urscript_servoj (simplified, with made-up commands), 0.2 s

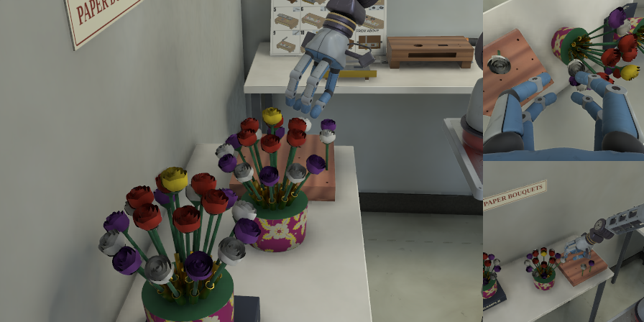R joints -16 4 134 57 19 -101, 734 195 175, 40 40 -82, 29 80 53, 37, tips 18 -27 146, 18 26 146, -18 20 145, -18 -20 145. Torso joints 370. Camera 705 1178 575, 14 -87 -47, -99 -13 -5
servoj([-0.2743, 0.0662, 2.3413, 0.9874, 0.3399, -1.7616])
rq_move(180)
set_thumb([0.018, -0.027, 0.146])
set_index([0.018, 0.026, 0.146])
set_middle([-0.018, 0.020, 0.145])
set_ring([-0.018, -0.020, 0.145])
set_torso([0.370])

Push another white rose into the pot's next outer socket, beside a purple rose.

servoj([-0.2846, 0.0961, 2.3453, 1.0636, 0.3163, -1.8356])
rq_move(173)
set_thumb([0.018, -0.028, 0.147])
set_index([0.018, 0.028, 0.146])
set_middle([-0.018, 0.027, 0.147])
set_ring([-0.018, -0.027, 0.147])
